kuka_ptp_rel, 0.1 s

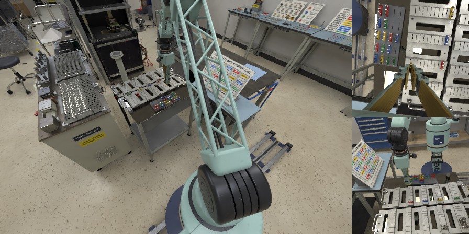R joints 20 54 79 0 49 68, 891 -319 115, -3 1 -100, 100 3 -3, 6. Torso joints 147. Camera 44 167 795, 53 -36 -77, -56 -83 0

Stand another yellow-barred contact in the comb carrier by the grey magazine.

PTP_REL {A1 0.19, A2 1.80, A3 -4.43, A4 -0.15, A5 2.63, A6 -0.38}
GRIP(0.0)
